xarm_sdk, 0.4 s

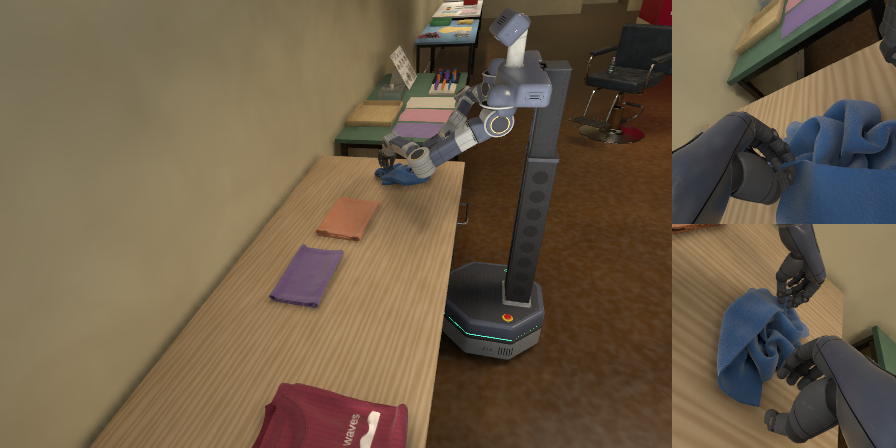R 350 -138 906, 0 0 -100, 100 -1 0, 38, tips 15 20 124, 21 73 125, 4 74 125, -12 74 121, -28 76 109. L 537 -88 885, 4 -10 -99, -37 92 -11, 0, tips 16 -43 122, 21 -58 125, 4 -58 125, -12 -55 122, -28 -57 109. Base. Camera 145 1799 1801, 30 -79 -54, -95 -30 -9
right.set_servo_cartesian([350.2, -138.0, 906.2, -180.0, 0.0, 89.6])
right.set_gripper_position(338)
right.move_thumb(15.0, 20.3, 124.5)
right.move_index(20.7, 73.2, 125.1)
right.move_middle(3.8, 73.6, 125.2)
right.move_ring(-12.2, 73.6, 121.5)
right.move_little(-27.6, 75.6, 108.9)
left.set_servo_cartesian([536.8, -87.8, 885.5, -173.9, -0.3, -158.0])
left.set_gripper_position(2)
left.move_thumb(16.2, -43.0, 121.9)
left.move_index(21.2, -58.5, 124.9)
left.move_middle(4.2, -57.8, 124.6)
left.move_ring(-12.2, -55.1, 121.6)
left.move_little(-27.6, -56.9, 108.8)
base.move(0.0, 0.0, 0.0)

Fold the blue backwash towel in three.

right.set_servo_cartesian([349.8, -133.1, 879.2, -182.4, -0.1, 94.5])
right.set_gripper_position(272)
right.move_thumb(15.0, 24.8, 124.0)
right.move_index(20.7, 71.2, 125.1)
right.move_middle(3.8, 71.6, 125.1)
right.move_ring(-12.2, 70.6, 121.5)
right.move_little(-27.6, 72.6, 108.9)
left.set_servo_cartesian([536.8, -87.7, 885.5, -173.9, -0.3, -158.0])
left.set_gripper_position(0)
left.move_thumb(17.0, -55.1, 116.8)
left.move_index(20.7, -49.6, 121.8)
left.move_middle(4.7, -54.0, 123.4)
left.move_ring(-12.2, -54.4, 121.6)
left.move_little(-27.5, -56.1, 108.8)
base.move(0.0, 0.1, 0.0)
